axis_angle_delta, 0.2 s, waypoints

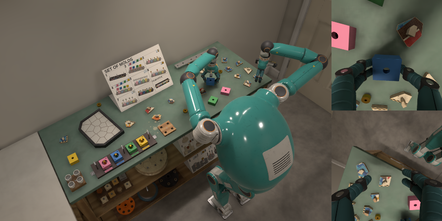R 287 -390 108, 0 -1 -100, -51 86 0, 67, tips 0 -43 145, 12 42 147, -12 42 147. L 504 -164 41, 0 -1 -100, 71 71 0, 50, tips 0 33 145, 12 -34 147, -12 -34 147. Base. Camera -495 777 1354, 56 -32 -76, -56 -82 -7

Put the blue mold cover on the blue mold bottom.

right position: 0.0 0.0 0.0; gripper: 6.8; thumb: 0.0 0.0 0.0; index: 0.0 0.0 0.0; middle: 0.0 0.0 0.0
left position: -0.3 1.4 3.6; rotation: 0.43 -0.01 -0.90 1.7; gripper: 3.5; thumb: 0.0 -2.7 -0.9; index: 0.0 2.2 -0.6; middle: 0.0 2.2 -0.6
